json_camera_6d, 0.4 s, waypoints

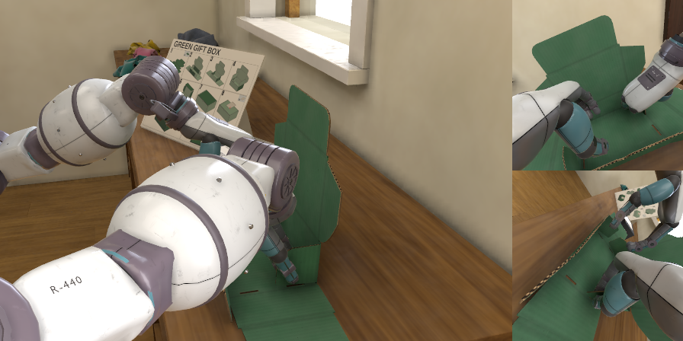R 50 167 911, 40 85 35, -21 -28 94, 0, tips 19 47 152, 25 65 154, 6 65 153. L -33 48 995, 14 97 21, -96 19 -21, 59, tips 22 -19 153, 30 -98 154, 6 -98 154. Base. Camera 535, -1 -93 -38
{"right": {"position": [0.050, 0.167, 0.911], "rotation": [-0.894, 0.443, -0.068, -0.212, -0.283, 0.935], "gripper": 0.000, "thumb": [0.019, 0.047, 0.152], "index": [0.025, 0.065, 0.154], "middle": [0.006, 0.065, 0.153]}, "left": {"position": [-0.033, 0.048, 0.995], "rotation": [0.241, 0.174, -0.955, -0.960, 0.189, -0.208], "gripper": 0.059, "thumb": [0.022, -0.019, 0.153], "index": [0.030, -0.098, 0.154], "middle": [0.006, -0.098, 0.154]}, "base": [0.000, 0.000, 0.000]}

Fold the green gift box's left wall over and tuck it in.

{"right": {"position": [0.052, 0.168, 0.911], "rotation": [-0.895, 0.442, -0.070, -0.212, -0.283, 0.935], "gripper": 0.000, "thumb": [0.025, 0.075, 0.140], "index": [0.029, 0.044, 0.145], "middle": [0.007, 0.058, 0.150]}, "left": {"position": [-0.032, 0.049, 0.995], "rotation": [0.241, 0.175, -0.955, -0.960, 0.187, -0.208], "gripper": 0.060, "thumb": [0.022, -0.018, 0.153], "index": [0.030, -0.098, 0.154], "middle": [0.006, -0.099, 0.154]}, "base": [0.000, 0.000, 0.000]}
